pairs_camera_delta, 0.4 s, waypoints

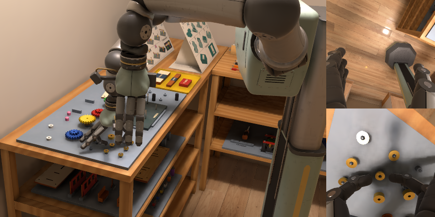R -183 129 1519, -9 90 42, -96 3 -27, 28, tips 0 -24 129, 23 103 129, 0 22 131, -23 103 129. L -76 36 1026, -6 90 43, 1 -43 90, 126, tips 0 76 145, 23 -74 147, 0 -74 147, -23 -74 147. Base. Camera 806, 6 -90 -43

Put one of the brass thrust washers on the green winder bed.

R: position x=-2 y=+14 z=+7 rotation rx=+0.0 ry=+0.0 rz=+0.1 thumb thumb_x=+0 thumb_y=+0 thumb_z=+0 index index_x=+0 index_y=-1 index_z=+1 middle middle_x=+0 middle_y=+0 middle_z=+0 ring ring_x=+0 ring_y=-1 ring_z=+1 | L: position x=+0 y=+0 z=+0 | base forward=+0 left=+0 turn_left=+0.0
